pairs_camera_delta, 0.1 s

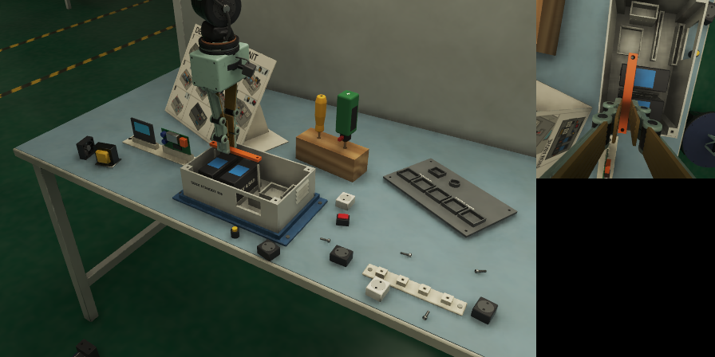R -103 -92 1256, 2 83 56, -55 48 -68, 15. Base. Camera 759, -2 -83 -56

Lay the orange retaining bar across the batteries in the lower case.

position x=+0 y=+2 z=+1 rotation rx=+0.0 ry=+0.0 rz=-0.1 grip=-6 | base forward=+0 left=+0 turn_left=+0.0
